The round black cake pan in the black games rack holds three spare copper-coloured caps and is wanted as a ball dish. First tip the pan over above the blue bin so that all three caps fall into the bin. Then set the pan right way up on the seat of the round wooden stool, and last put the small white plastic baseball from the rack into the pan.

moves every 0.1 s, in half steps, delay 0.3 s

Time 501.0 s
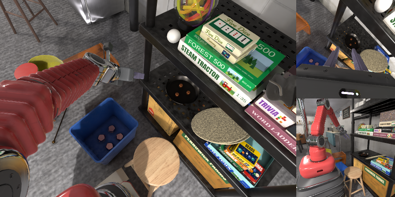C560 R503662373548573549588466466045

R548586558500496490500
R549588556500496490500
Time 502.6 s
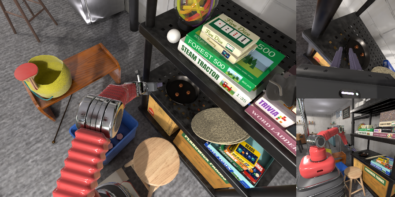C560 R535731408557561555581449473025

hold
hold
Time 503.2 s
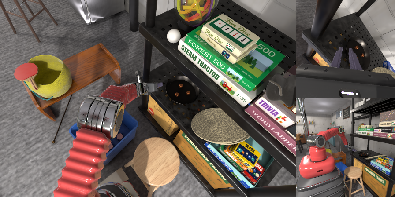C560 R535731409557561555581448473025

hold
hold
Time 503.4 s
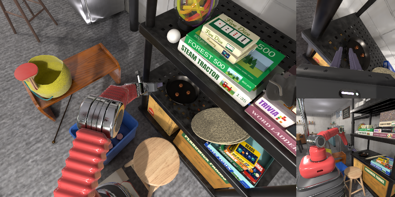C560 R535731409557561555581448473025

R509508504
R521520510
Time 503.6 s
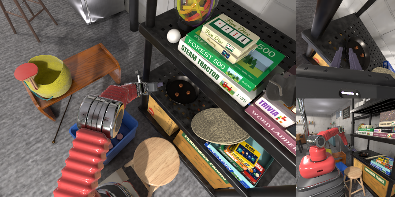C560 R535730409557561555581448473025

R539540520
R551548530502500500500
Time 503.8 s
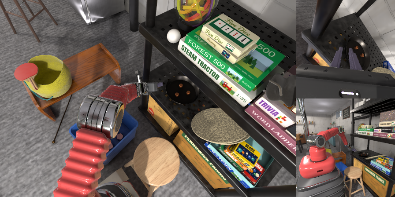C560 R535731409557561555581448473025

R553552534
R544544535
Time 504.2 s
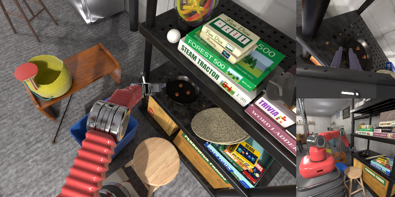C560 R544740414557561555581449473025

R515510515
R508506510
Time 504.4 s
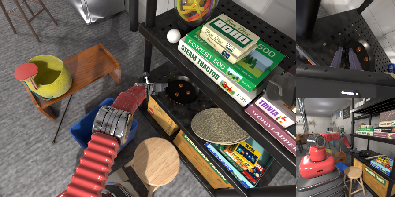C560 R548744417557561555581449473025

R503500507
hold
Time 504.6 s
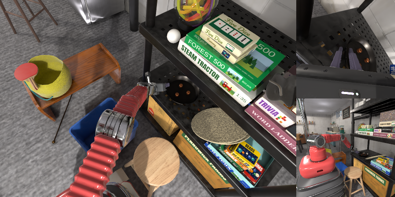C560 R550746419557561555581449473025

hold
R500498500500500500475
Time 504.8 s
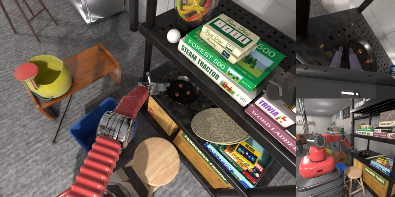C560 R550746419557561556581449473025

hold
hold
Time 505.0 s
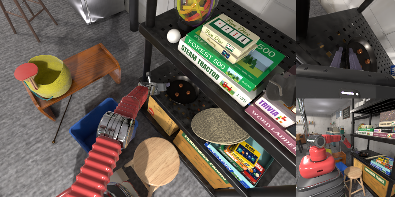C560 R550746420557561556581449473025

hold
hold
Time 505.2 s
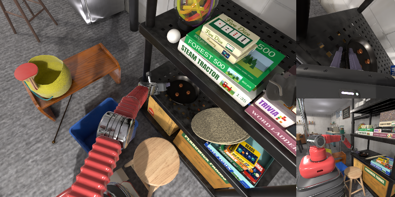C560 R550747420557561556581449472025

hold
hold
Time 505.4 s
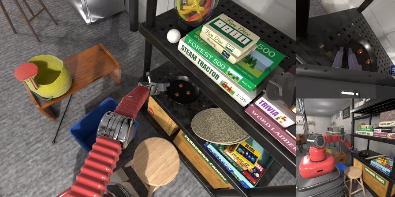C560 R550747420557561556581449472009

hold
R500492500
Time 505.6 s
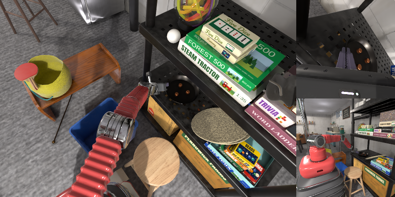C560 R550747420557561556582449472003

R500478500
R500460500
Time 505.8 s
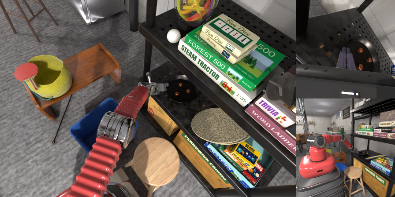C560 R550747420557561556582449472002

R500450500
R498454498
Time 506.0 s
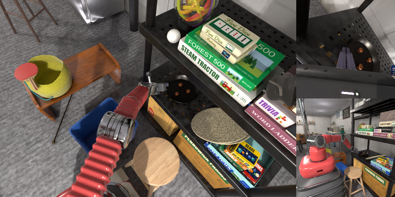C560 R550746420556561556582450472002

R498470498
hold
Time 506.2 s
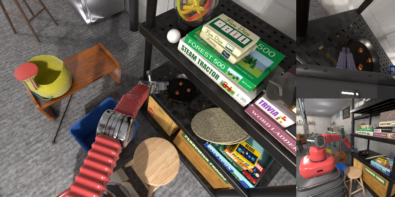C560 R550741420556561556582450472002

R500496500499500496500
hold
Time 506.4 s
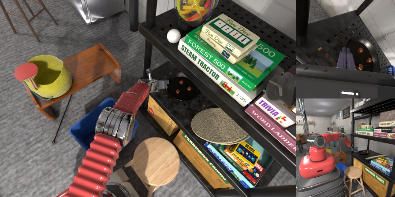C560 R550738420556561556582450472002

hold
R491496492
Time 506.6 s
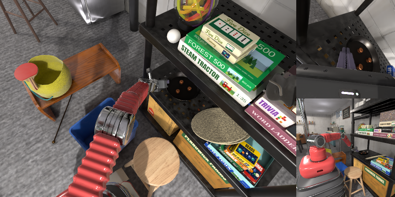C560 R550738419557561556582449473002

R479496484
R454494465
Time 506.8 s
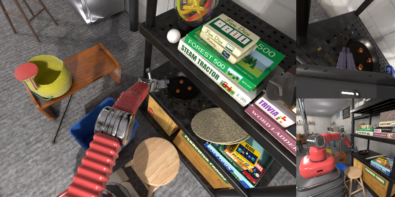C560 R550738420557561555581449473002

R433496447500500500500
R415496433
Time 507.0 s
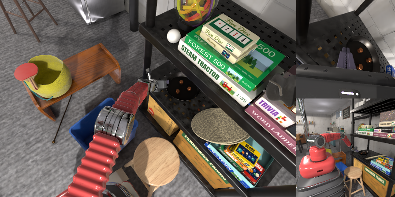C560 R548738418557560556581449473002

R408498428500500502500
R404498425502500502500
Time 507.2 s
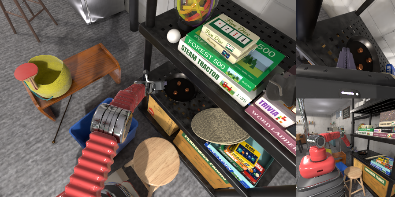C560 R542738413557560556581449472002

R404496425502500502500
R402498425500502502500
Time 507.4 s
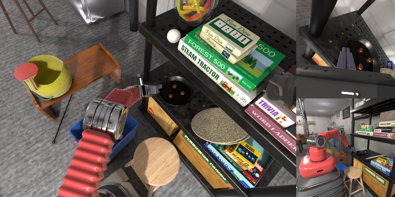C560 R533738406556561556582450472002

R401498429500502502500
R396498436500504502500
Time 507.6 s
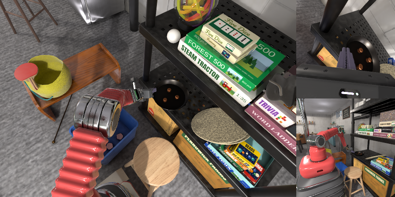C560 R523738399555561557583451472002

R392498445502506502500
R387500461500512502500
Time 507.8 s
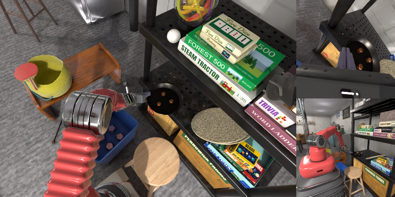C560 R513738391555562556583452471002

R385506474500516500500
R384518488498518498500
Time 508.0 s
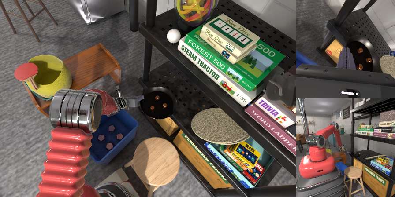C560 R503738386555562556583454469002

R386534499498516498500
R392546510500516500500
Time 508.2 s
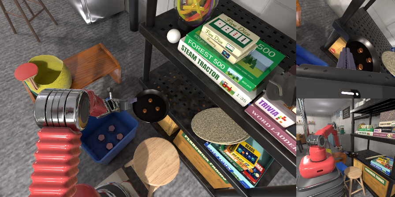C560 R491738383558563552582454464002

R399556516502516502500
R405566519503514505500
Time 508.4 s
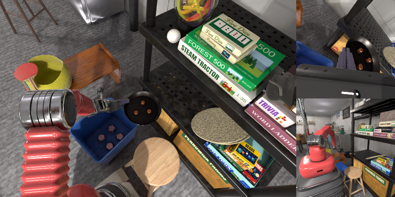C560 R480741383561562548579454460002

R407574521506512509500
R408578522511512516500
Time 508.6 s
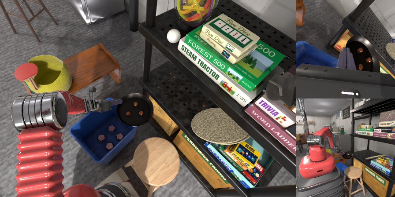C560 R470747384564563545577455454002

R411580520516514523500
R415582519519514528500
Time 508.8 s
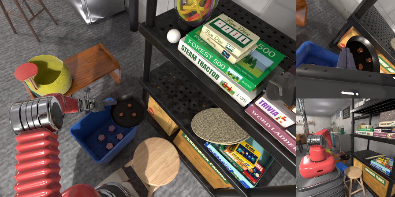C560 R460755386564564543575458450002

R418584515521514530500
R429586511521514530500
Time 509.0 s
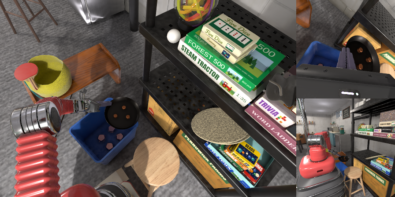C560 R451763388561567543576467444002

R440586507523514529500
R457586502523516527500
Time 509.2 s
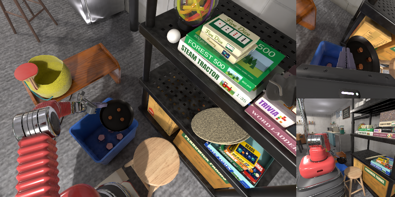C560 R443772390556570544575480437002

R470584498525516527500
R485582493525516527500
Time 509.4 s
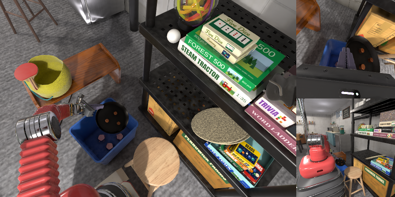C560 R437781390551572547573493432002

R498582489526514525500
R513582484526516523500
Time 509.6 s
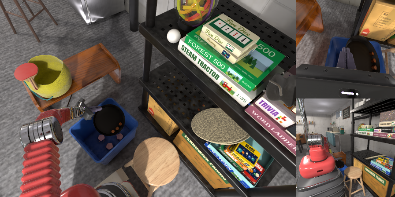C560 R433790390547573550569506428002

R524580478528516524500
R535572474528516524500
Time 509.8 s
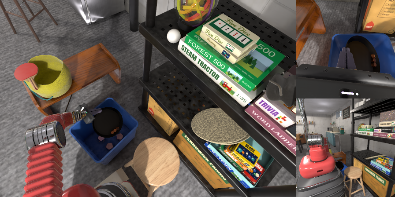C560 R432799390543572555564519425002

R544564470527514521500
R549548466527516519500
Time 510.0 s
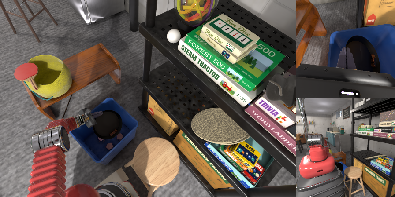C560 R434807388540570559557532424002

R552536461529516520500
R551516455531516520500
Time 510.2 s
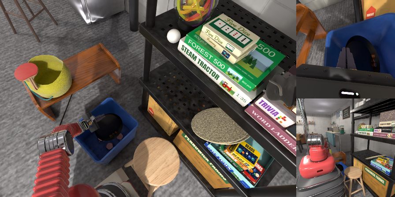C560 R438814385537567564550544425002

R548504450531516518500
R545488445531516518500
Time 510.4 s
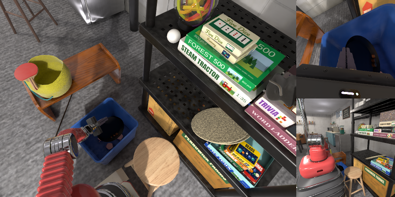C560 R443818381537563569542555427002

R543478443533518518500
R537466442534518516500
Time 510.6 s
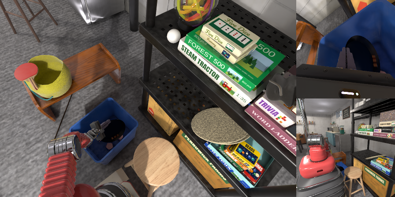C560 R448819376536558573534565432002

R531460445534518514500
R517452454534516513500
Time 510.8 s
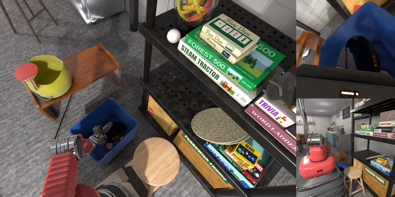C560 R453818371536552578525575439002

R502446466536516513500
R486440477536518513500
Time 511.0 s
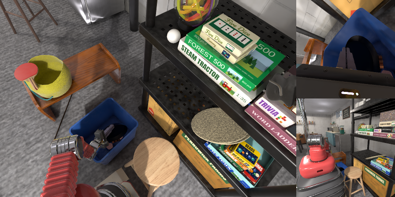C560 R456814365539544581517583446002

R477438481536516513500
R470436484535512511500
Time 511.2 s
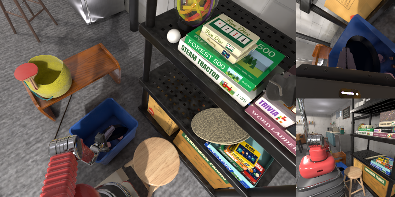C560 R456809361541536584511589456002

R475440483533510508500
R483454485525508507500
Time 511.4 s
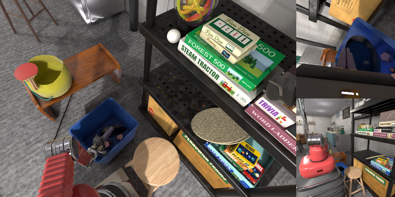C560 R454803360545527585504594467002

R490470486516504503500
R497484493508502501500
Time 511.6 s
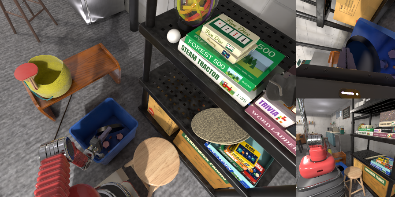C560 R452797358547519586500598478002

R498492498
hold
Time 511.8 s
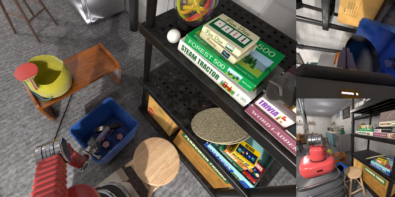C560 R450794356548515586498599484002

R500498500502500500500
hold
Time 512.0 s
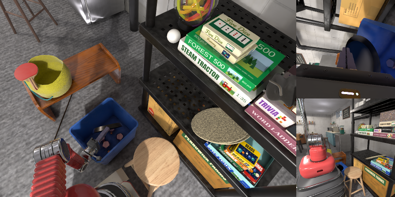C560 R450793356549514586498599486002

hold
hold
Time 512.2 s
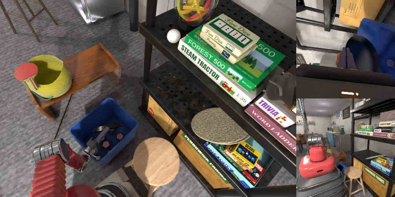C560 R450793356549514586498599486002

hold
R500482498502498502500
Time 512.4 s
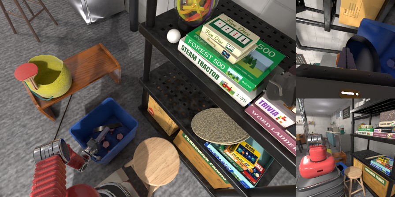C560 R450793356549513586498599486002

R503462496504498503500
R502430498
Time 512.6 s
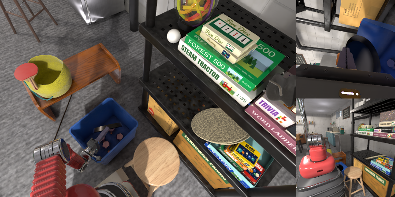C560 R450793356549513586498599486002

R502406502
R498390512496500497500
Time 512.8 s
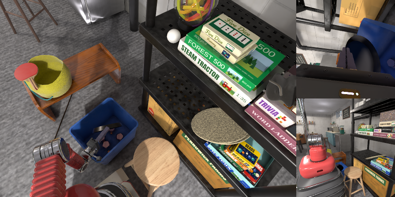C560 R451790356547514587496599486002

R496386524489500496500
R493388539481500494500
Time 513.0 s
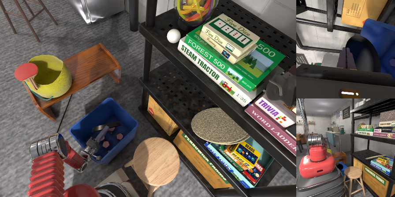C560 R451782356547514587496599486002

R491394549477498494500
R492396551473496491500
